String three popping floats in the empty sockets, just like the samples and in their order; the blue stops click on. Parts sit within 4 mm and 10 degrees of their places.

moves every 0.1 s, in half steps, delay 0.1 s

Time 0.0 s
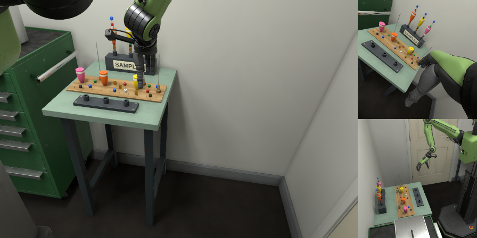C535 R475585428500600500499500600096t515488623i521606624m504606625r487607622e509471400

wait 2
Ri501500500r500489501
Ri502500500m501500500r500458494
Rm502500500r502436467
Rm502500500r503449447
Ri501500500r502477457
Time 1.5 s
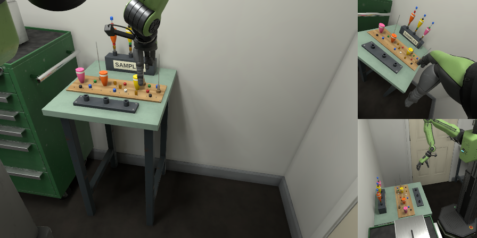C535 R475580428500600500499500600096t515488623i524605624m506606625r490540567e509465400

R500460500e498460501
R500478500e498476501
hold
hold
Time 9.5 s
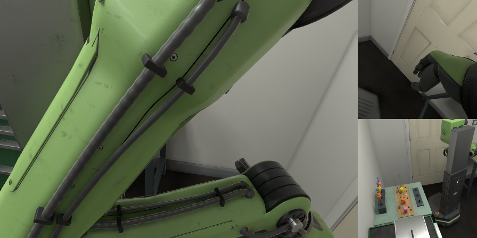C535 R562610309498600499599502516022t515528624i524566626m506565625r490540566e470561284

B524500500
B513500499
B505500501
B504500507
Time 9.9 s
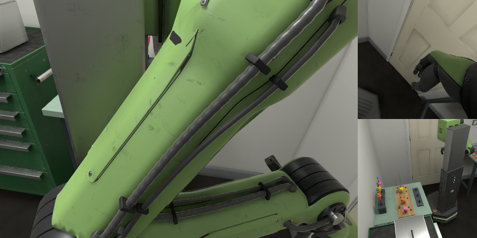C535 R571610311498600499599502516022t515528624i524566626m506565625r490540566e477561286

B509500516
B516500526
B522501534
B527501541
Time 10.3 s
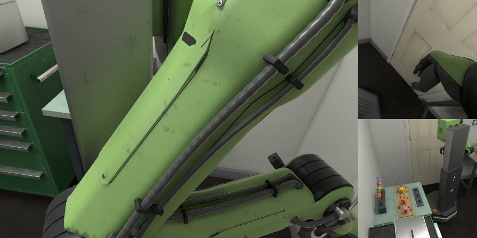C535 R576610315499600500598501521022t515528624i524566626m506565625r490540566e486561285

R502500503 B532501547
B536502554
B540502562
B543503566
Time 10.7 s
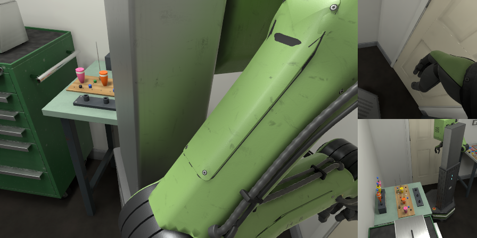C535 R590610328499600499594501534022t515528624i524566626m506565625r490540566e503561287

B547503571
B550503575
B552504578
B553504582
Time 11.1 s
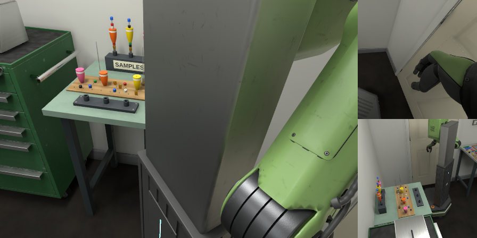C535 R610610352499600499585501552022t515528624i524566626m506565625r490540566e533561294

B555504583
B556504583
B556505584
B555505583
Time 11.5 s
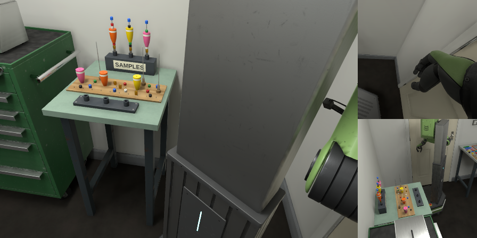C535 R627610390499600499567502574022t515528624i524566626m506565625r490540566e573561316

B554504581
B552504577
B550504575
B547504571
